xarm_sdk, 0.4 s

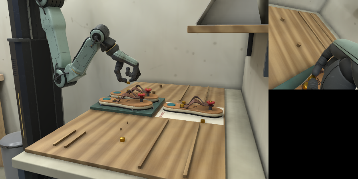R 481 131 93, 0 2 -100, 64 77 1, 2, tips 22 41 129, 24 70 131, 8 54 75, -13 52 67. Base. Camera 1212 -689 343, -63 74 -25, 76 65 0
arm.set_servo_cartesian([480.7, 131.0, 93.4, 179.3, -0.7, 140.0])
arm.set_gripper_position(13)
arm.move_thumb(22.5, 41.2, 128.6)
arm.move_index(24.2, 70.2, 130.6)
arm.move_middle(8.2, 54.0, 75.3)
arm.move_ring(-13.3, 52.2, 66.9)
base.move(0.0, 0.0, 0.0)

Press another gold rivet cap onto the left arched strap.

arm.set_servo_cartesian([498.1, 88.4, 80.8, 179.7, -0.4, 139.9])
arm.set_gripper_position(2)
arm.move_thumb(22.6, 46.8, 126.1)
arm.move_index(25.3, 64.8, 127.9)
arm.move_middle(8.2, 53.2, 75.9)
arm.move_ring(-13.3, 52.3, 66.9)
